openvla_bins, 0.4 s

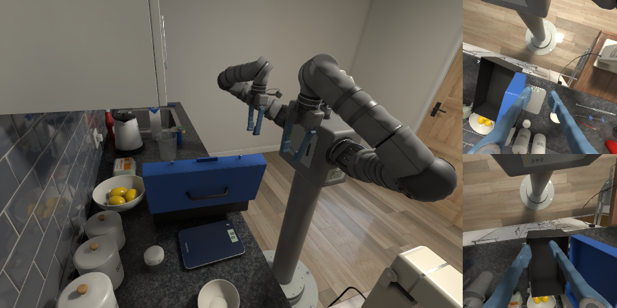R 98 -108 999, -8 90 43, 39 43 -82, 40. L 189 -3 720, -13 81 57, 45 56 -69, 38. Camera 1630, 6 -87 -49

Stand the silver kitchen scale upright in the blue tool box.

149 216 127 100 153 147 0 70 193 114 163 116 157 0
